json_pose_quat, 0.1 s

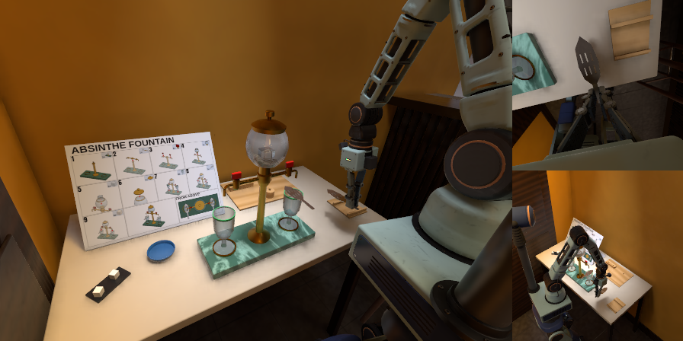R 338 -47 119, -13 -5 -99, 24 -97 1, 9. Base. Camera -164 459 535, 84 -28 -46, -29 -96 6
{"arm": {"position": [0.338, -0.047, 0.119], "rotation": [0.014, 0.990, 0.121, -0.069], "gripper": 0.009}, "base": [0.000, 0.000, 0.000]}

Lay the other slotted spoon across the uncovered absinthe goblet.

{"arm": {"position": [0.314, -0.005, 0.150], "rotation": [0.013, 0.988, 0.135, -0.077], "gripper": 0.000}}
